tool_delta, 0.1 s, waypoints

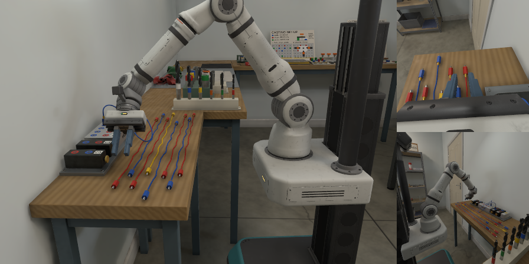R -221 330 805, -4 66 -75, -100 0 6, 23. Base. Camera 411, -1 33 94, 100 2 0

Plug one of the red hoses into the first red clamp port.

R487500517500502500500 B501500500
